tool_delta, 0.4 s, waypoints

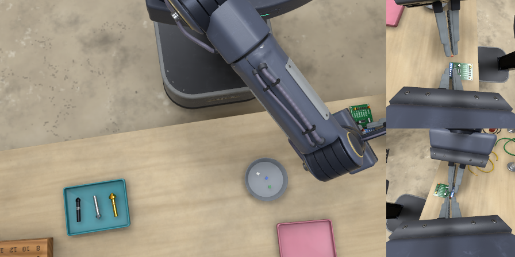R 345 728 118, 56 78 28, 45 0 -89, 4. L 395 756 130, -56 83 -8, -15 0 99, 7. Camera 777, 1 99 17, 100 -1 0

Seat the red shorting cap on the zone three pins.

R494498525475511528496 L500500501500500500493
